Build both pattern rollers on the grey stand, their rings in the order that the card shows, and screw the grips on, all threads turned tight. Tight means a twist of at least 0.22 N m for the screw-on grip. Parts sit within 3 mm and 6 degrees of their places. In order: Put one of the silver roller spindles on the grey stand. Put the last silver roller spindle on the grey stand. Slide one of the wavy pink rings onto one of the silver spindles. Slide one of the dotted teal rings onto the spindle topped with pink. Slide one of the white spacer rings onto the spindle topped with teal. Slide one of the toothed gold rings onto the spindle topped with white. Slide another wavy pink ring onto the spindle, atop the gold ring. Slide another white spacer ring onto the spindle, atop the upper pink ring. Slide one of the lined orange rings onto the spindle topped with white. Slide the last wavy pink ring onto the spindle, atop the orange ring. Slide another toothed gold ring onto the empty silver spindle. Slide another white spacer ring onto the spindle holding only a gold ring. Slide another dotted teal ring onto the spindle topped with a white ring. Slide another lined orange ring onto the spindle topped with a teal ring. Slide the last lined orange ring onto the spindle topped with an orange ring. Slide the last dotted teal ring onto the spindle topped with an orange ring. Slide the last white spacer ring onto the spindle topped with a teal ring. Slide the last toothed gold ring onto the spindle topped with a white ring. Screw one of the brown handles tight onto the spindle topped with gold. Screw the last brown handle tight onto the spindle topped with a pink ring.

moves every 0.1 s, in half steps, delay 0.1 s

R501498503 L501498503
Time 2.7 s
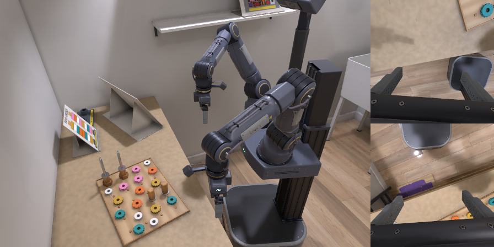C535 R511673508500600500505500400110e546599577 L515680391500600500495500600110e578598431

E493500
R504500502 E474501
R504500502 L504498502 E445501
E413502
E384502
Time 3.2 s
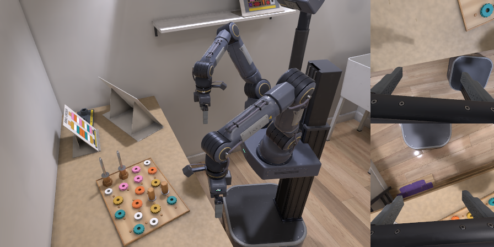C535 R511673508500600500505500400110e546599577 L515680391500600500495500600110e578598431

E360503
E344503
E335503
E335503
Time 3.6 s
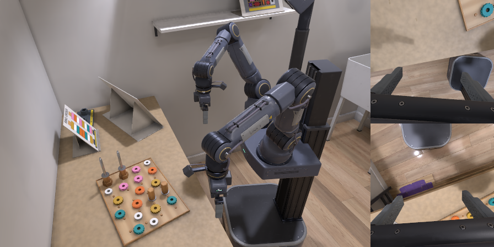C535 R511673508500600500505500400110e546599577 L515680391500600500495500600110e578598431

E346503
E364503
E389502
E420501
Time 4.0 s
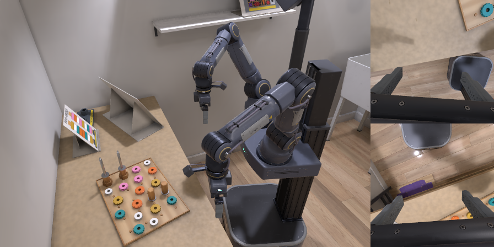C535 R511673508500600500505500400110e546599577 L515680391500600500495500600110e578598431

E454501
hold
hold
hold
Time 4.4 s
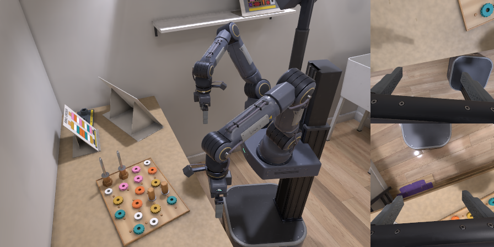C535 R511673508500600500505500400110e546599577 L515680391500600500495500600110e578598431

hold
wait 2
E497503
E481520
E456548
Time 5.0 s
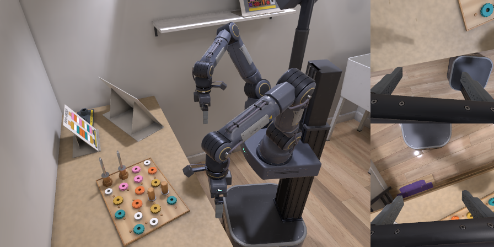C535 R511673508500600500505500400110e546599577 L515680391500600500495500600110e578598431

E434572
E428578
E445560
hold
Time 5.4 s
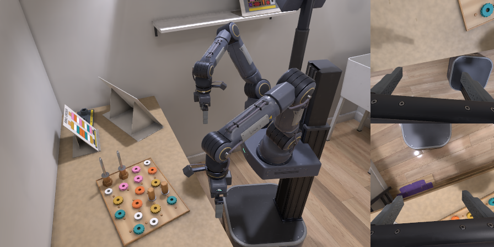C535 R511673508500600500505500400110e546599577 L515680391500600500495500600110e578598431

hold
hold
hold
hold
hold
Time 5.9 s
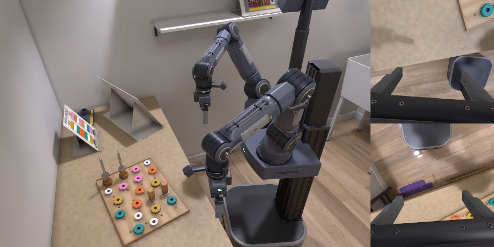C535 R511673508500600500505500400110e546599577 L515680391500600500495500600110e578598431

hold
R502492502 L502492502
R502480502e500482500 L502478502e500482500
R502464502e500464500 L502462502e498464500
R502450502e500454500 L502448502e500454500
R502446502e502456500 L502446502e500456500
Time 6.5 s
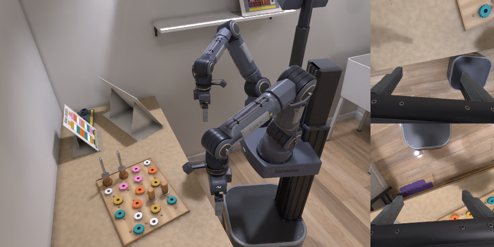C535 R511669508500600500505500400110e546595577 L515676391500600500495500600110e578595431

R502450502e500456500 L502450502e500456500
R502454502e500456500 L502452502e500456500
R502458502e498458500 L502456502e498458500
R502458502e498460500 L502456500e500458500
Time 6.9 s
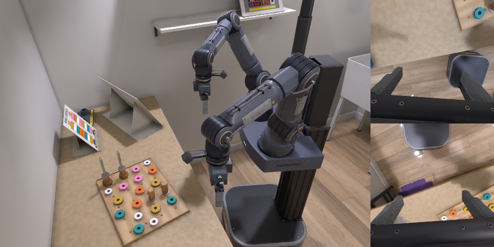C535 R511659508500600500505500400110e546586577 L515665391500600500495500600110e578585431

R502460502e498458500 L502460502e498458500
R502470502e496460499 L502470502e496460498
hold
hold
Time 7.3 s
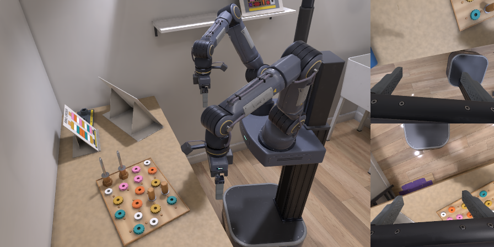C535 R511651508500600500505500400110e546577577 L515658391500600500495500600110e578576431

hold
hold
R504496502
E502497
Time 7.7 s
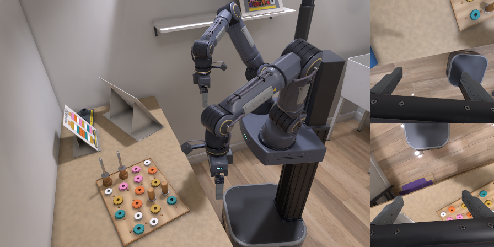C535 R511651508500600500505500400110e546576577 L515658391500600500495500600110e578576431

E519480
E544452
E566428
L504496503 E571422
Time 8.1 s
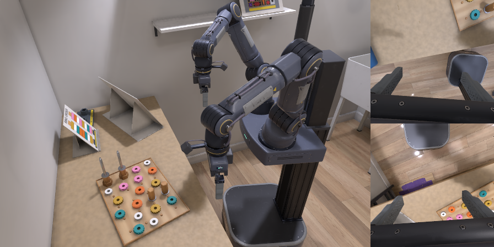C535 R511651508500600500505500400110e546576577 L515658391500600500495500600110e578576431

E555440
hold
hold
hold
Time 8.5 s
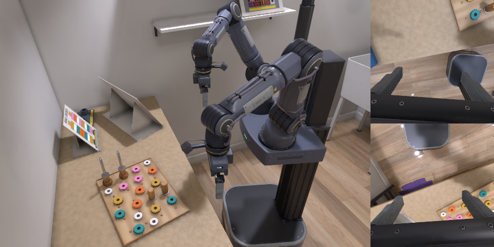C535 R511651508500600500505500400110e546576577 L515658391500600500495500600110e578576431

hold
hold
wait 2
B500499502
B500496507
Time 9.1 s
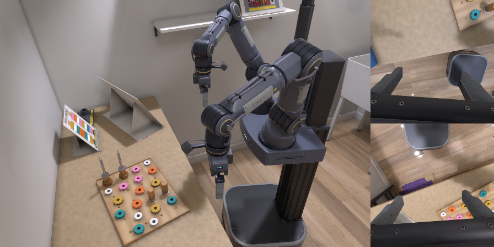C535 R511651508500600500505500400110e546576577 L515657391500600500495500600110e578576431

B500493514
B500490521
B501486528
B501483535
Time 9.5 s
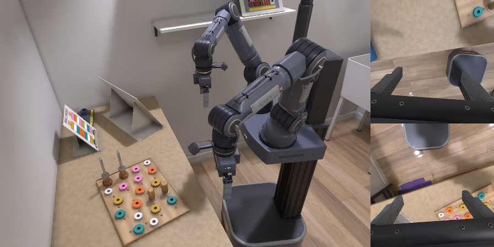C535 R512651507500600500510500400110e544576578 L521657390500600500490500599110e581576433

L501498503 B501480541
B501477547
B502473553
B502471558
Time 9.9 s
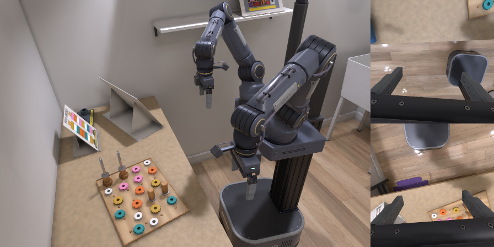C535 R513651504500600500522500403110e536576578 L537658389500600500477500597110e591576439

B502469563
B503467568
B503464573
B503463576
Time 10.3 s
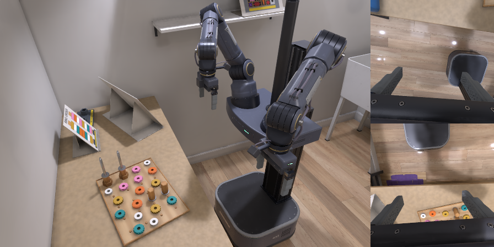C535 R515651501500600500540500408110e525576578 L560658392500600500460500591110e603576450

B504461579
B504459583
B504459583
B504457587
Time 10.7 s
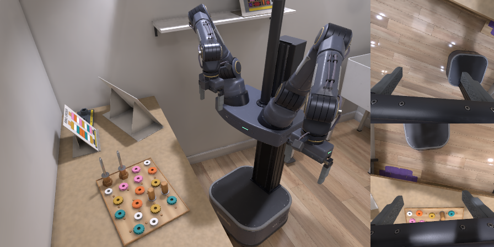C535 R519651497500600500560500420110e511576574 L588658401500600500440500580110e616576467

B504457588
B504456589
B504458586
B504457588
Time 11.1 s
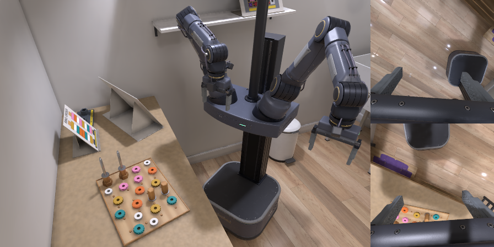C535 R524651493500600500579500438110e497576566 L615658419500600500421500562110e626576490

B504458584
B504457586
B504459584
B504462578
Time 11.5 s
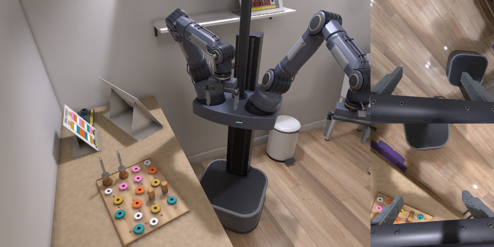C535 R530651492500600500592500460110e485576555 L637657442500600500408500540110e629576514

B504462577
B503464574
B502466569
B502468564
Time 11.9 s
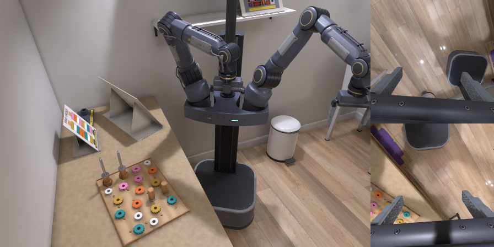C535 R535651491500600500598500481110e478576543 L650658466500600500402500519110e627576535

B502471558
B502474553
B502477547
B501480540
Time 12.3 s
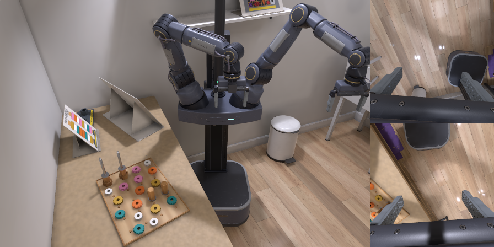C535 R539651492500600500600500497110e474576533 L657657486500600500400500503110e622576551

B501483535
B501486529
B501489522
B500493514
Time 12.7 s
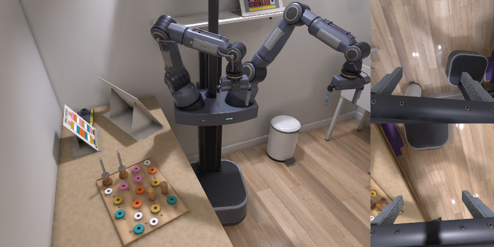C535 R541651492500600500600500507110e472576526 L659657498500600500400500493110e618576560

B500496507
hold
hold
R496498503500500500460
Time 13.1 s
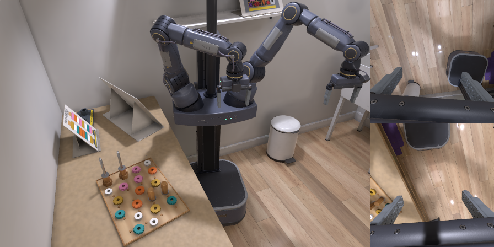C535 R542651492500600500600500509110e472576524 L659658500500600500400500491110e617576562

R488498501500496500460
R476498498503490499460
R453504495506480501500
R430512495508472502460
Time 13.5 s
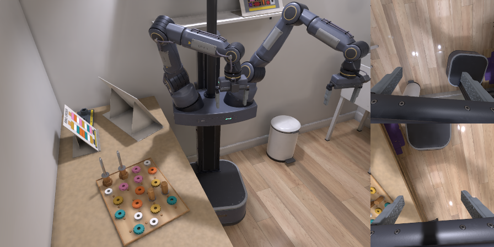C535 R539651492500600502599500514099e470576525 L659658500500600500400500491110e617576562

R416518491510468503460
R408522489512464504462
R410524490512464504500
R408522489511464506500
